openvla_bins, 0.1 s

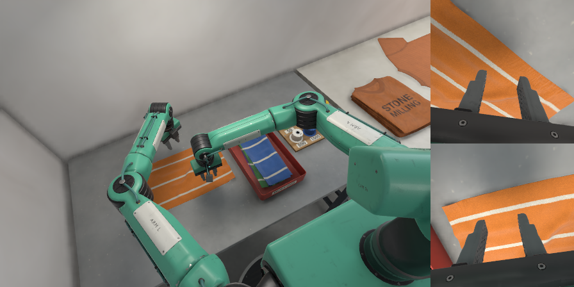R -25 131 972, 9 58 81, -92 36 -15, 40. L -191 0 1074, 9 59 80, 59 -68 43, 40. Base. Camera 957, -9 -59 -80

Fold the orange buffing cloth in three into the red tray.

127 129 128 127 124 124 93 136 125 131 128 137 139 93 128 128 128
